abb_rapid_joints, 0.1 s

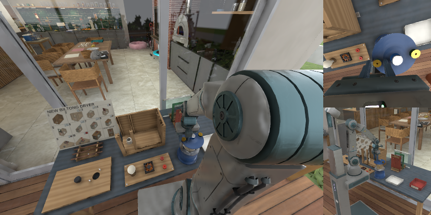R joints 19 -4 8 140 1 44 170, 338 -53 219, 0 0 -100, -4 -100 0, 35. Torso joints 497. Base. Camera 7 135 758, 75 -14 -65, -18 -98 0
MoveAbsJ [19.4,-3.8,8.1,140.0,1.1,43.6,170.4], vmax, fine, tool0;
g_MoveTo 35.3;
Set_torso [497.4];
Set_base [0.0,0.0,0.0];

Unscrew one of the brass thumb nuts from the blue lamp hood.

MoveAbsJ [19.4,-3.6,8.1,139.8,1.0,43.6,170.5], vmax, fine, tool0;
g_MoveTo 0.3;
Set_base [0.1,0.0,0.0];
